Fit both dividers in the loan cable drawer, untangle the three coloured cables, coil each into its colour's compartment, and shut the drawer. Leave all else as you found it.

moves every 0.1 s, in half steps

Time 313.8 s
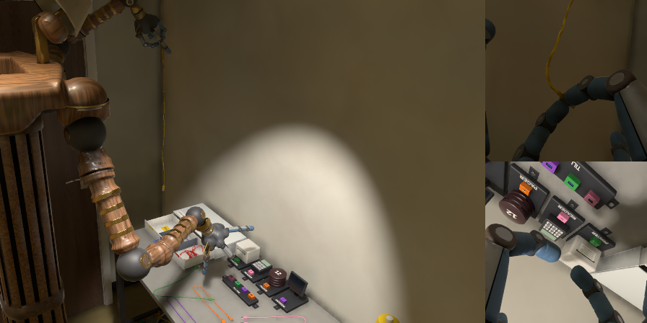C523 R501776647552580531452497588025t500478663i640500663m500522663r354500657e424711528 L396575818542578547428560466001t500512664i615500677m500491661r385500677e282579767

R451514590507470505500e526502533
R453512589507470502500
R453512589508470501500
R453512589508470501500
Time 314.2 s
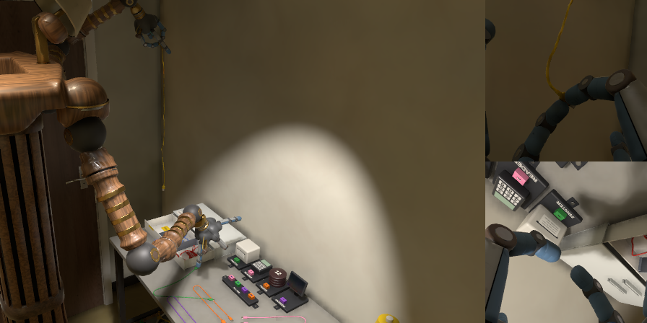C523 R490779668542579545433492574025t500478663i640500663m500522663r354500657e429711535 L396575818542578547428560465001t500512664i615500677m500491661r385500677e282579767

R453514586510470500500
R454516583509472498500e519500543
R464528567509478498500e509506544
R472540545507486499500
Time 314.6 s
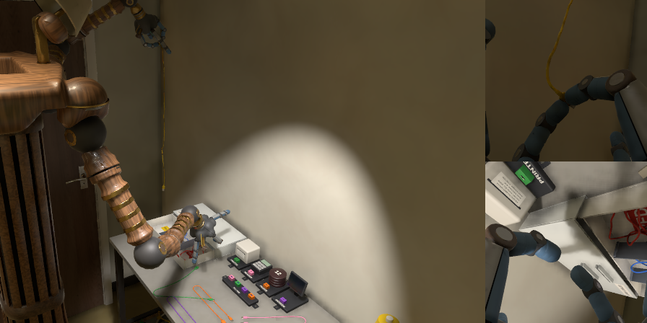C523 R480785686533576556421489560025t500478663i640500663m500522663r354500657e433711545 L396575818542578547428560465001t500512664i615500677m500491661r385500677e282579767

R483544524
R490542510
R496532501
R499520496
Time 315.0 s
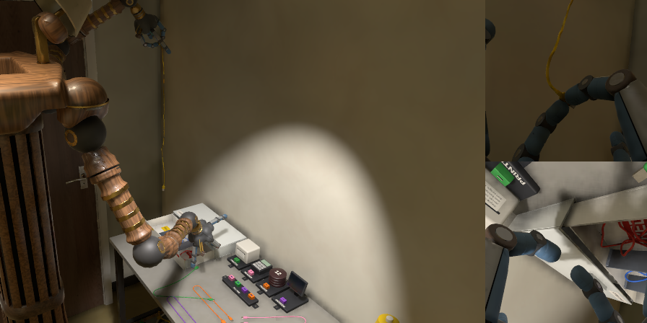C523 R478793689532575558420489559025t500478663i640500663m500522663r354500657e431713549 L396575818542578547428560466001t500512664i615500677m500491661r385500677e282579767

R499514496
R499512498
R500508497
hold
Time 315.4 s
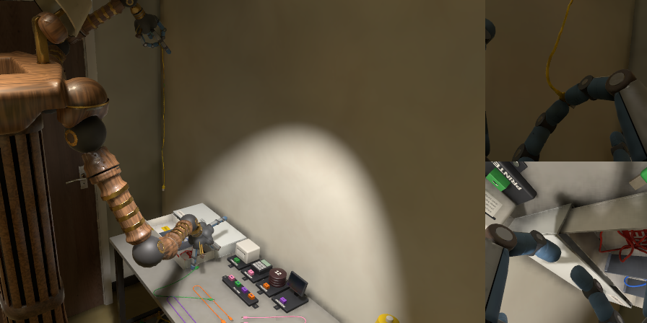C523 R478796689532575558420489559025t500478663i640500663m500522663r354500657e431714550 L396575818542578547428560465001t500512664i615500677m500491661r385500677e282579767

hold
Ri507500494
Ri506500494
R507498492499502498500i504500497
R514500486499506498500
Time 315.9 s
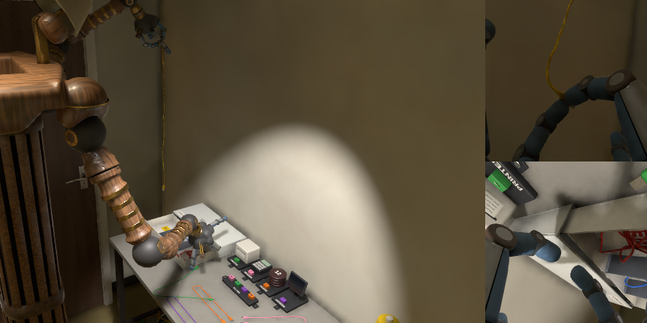C523 R479796688533575557420489560025t500478663i645500659m500522663r354500657e431714550 L396575818542578547428560465001t500512664i615500677m500491661r385500677e282579767

R518500481500508500500i502500499
R521500478499508498500
R526500474499510498500
R529500472497512500500i498500501
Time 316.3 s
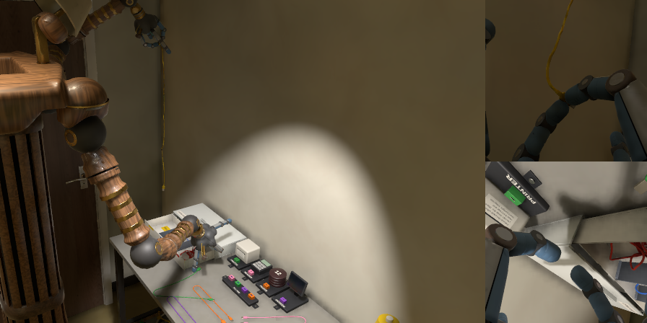C523 R484796684536576554425490565025t500478663i645500658m500522663r354500657e429714549 L396575818542578547428560465001t500512664i615500677m500491661r385500677e282579767

R529500469496512498500i498500501
R528500468496512498500i503500497
R528498465499514498500i508500493
R528500462499516498500i507499494
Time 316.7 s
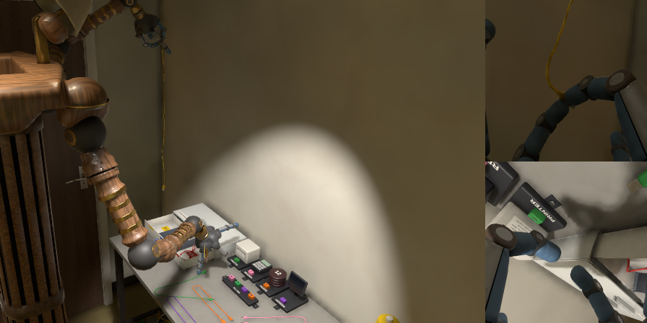C523 R491796677542577548431492572025t500478663i643500661m500522663r354500657e427715548 L396575818542578547428560465001t500512664i615500677m500491661r385500677e282579767

R529500459496514498500
R529500456496514498500i502500498e483506498
R528500455496516498500i499500500
R523498456496516498500
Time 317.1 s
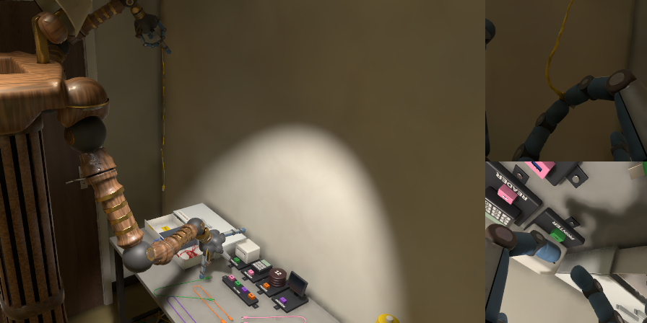C523 R498796668548578541440495580025t500478663i646500658m500522663r354500657e423717546 L396575818542578547428560466001t500512664i615500677m500491661r385500677e282579767

R522498454496516498500i502500498
R519500454498514497500i503500497
R518500455498514497500i503500497
R518498455497514500500i503500497
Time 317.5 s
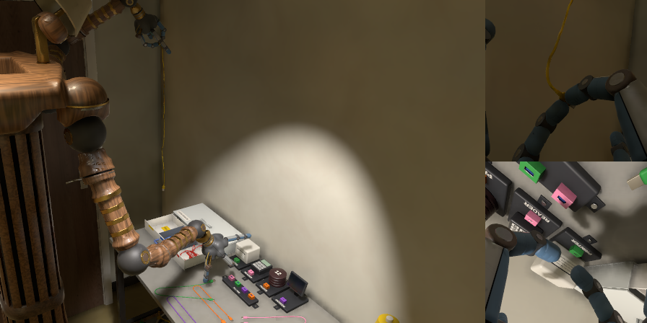C523 R503797658553578533450497586025t500478663i642500661m500522663r354500657e419717543 L396575818542578547428560465001t500512664i615500677m500491661r385500677e282579767

R513498459497512500500i505500496
R512498460498512497500i504500497
R511498463498512497500i505500495
R509498467499510498500i502500498
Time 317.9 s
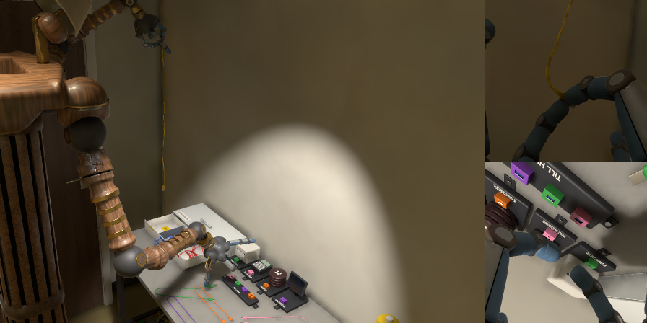C523 R506796649557578527458499591025t500478663i644500659m500522663r354500657e417718541 L396575818542578547428560465001t500512664i615500677m500491661r385500677e282579767

R506500472499508498500
R504500476499506498500i504500496
R502498486500504500500
R501496494i503500497
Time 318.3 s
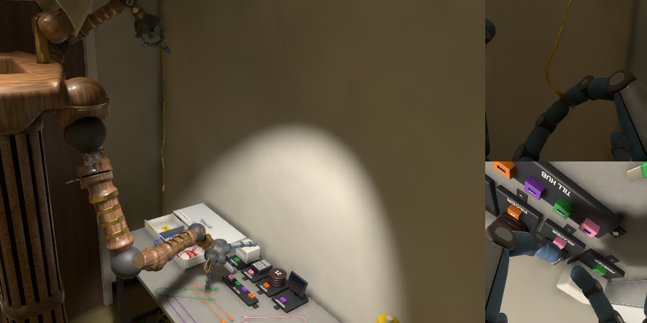C523 R507796645559578524462500593025t500478663i644500660m500522663r354500657e415718539 L396575818542578547428560465001t500512664i615500677m500491661r385500677e282579767

R499486498i504500496
R500474500e500502503
R502466499i504500496
R502458496
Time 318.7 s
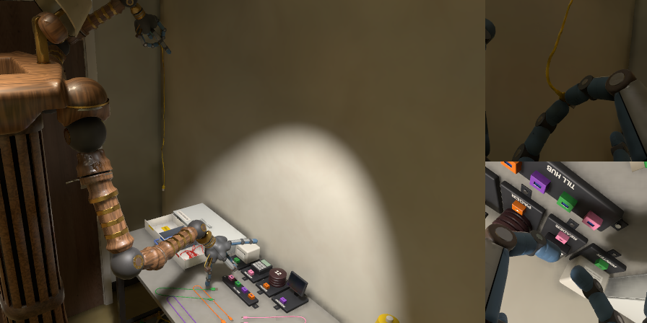C523 R507791645558578524462500593025t500478663i644500660m500522663r354500657e415718539 L396575818542578547428560465001t500512664i615500677m500491661r385500677e282579767

R506454482
R511452468
R513452456
R516452446e509480457
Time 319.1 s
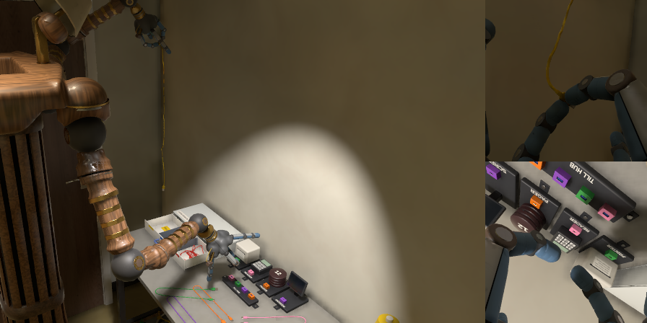C523 R510781639559577524462500593025t500478663i644500660m500522663r354500657e418715532 L396575818542578547428560466001t500512664i615500677m500491661r385500677e282579767

R515456445e508480458
R514460450e510482464
R513470462e508486475
R508480475
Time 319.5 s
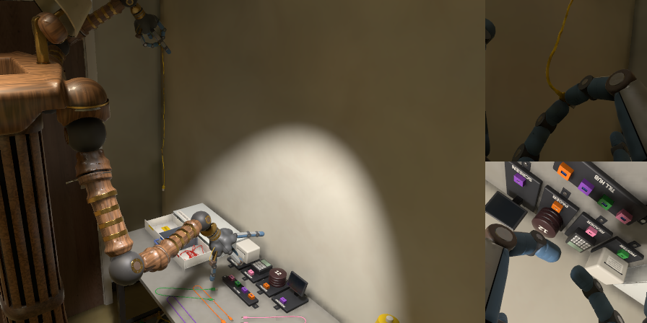C523 R513772629559578524462500593025t500478663i644500660m500522663r354500657e419710522 L396575818542578547428560465001t500512664i615500677m500491661r385500677e282579767

R504490486
hold
hold
hold
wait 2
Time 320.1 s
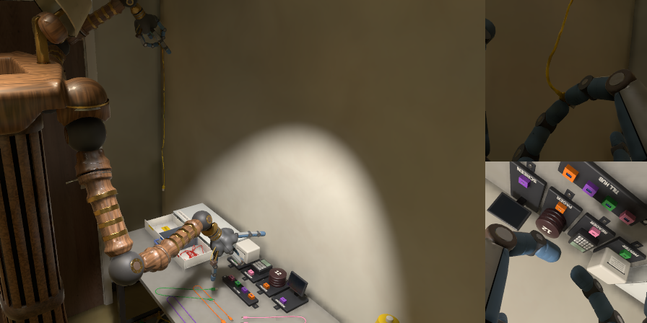C523 R514771628559578524462500593025t500478663i644500660m500522663r354500657e419710521 L396575818542578547428560465001t500512664i615500677m500491661r385500677e282579767

R490488497501500504500 L500498484496496498500
R480474501503500510500 L501498476492492493500
R474462503506500513500 L502498468491488492500
R468454505508500517500 L503500462487486490500
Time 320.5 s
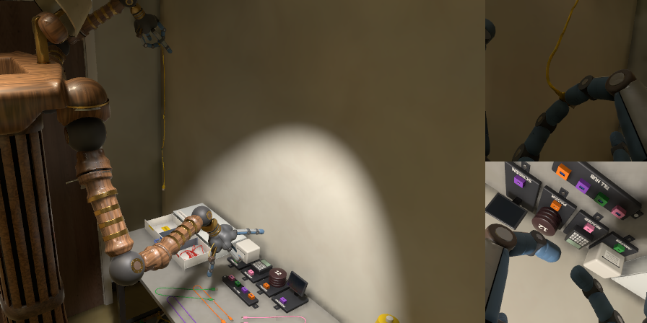C523 R510766628553581525463496593025t500478663i644500660m500522663r354500657e420709520 L396575814542578545432561458001t500512664i615500677m500491661r385500677e282579767

R461446506511498520500 L504500453484484490500e502496499
R458440505510498523500 L503502449482480487500
R455438505510498525500 L505502442479476486500
R454436506510500525500e511498504 L506504437476474486500
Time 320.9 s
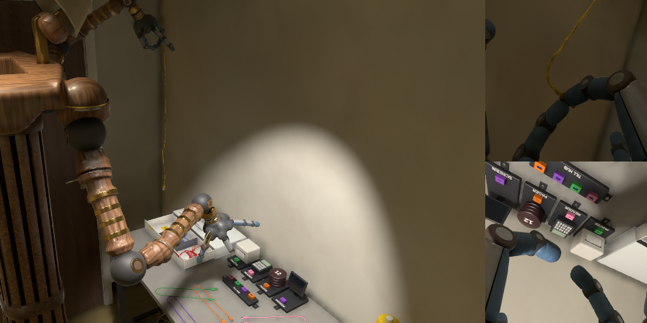C523 R500754630539586532464483591025t500478663i644500660m500522663r354500657e422706517 L398576804544580541447560440001t500512664i615500677m500491661r385500677e281579767

R453436509510500525500e509500508 L508504430473472483500
R453436509511498527500e513498510 L509504424471468482500
R453434509511498527500 L509504418468464482500
R452434507510500525500 L509504411465464482500e510494500
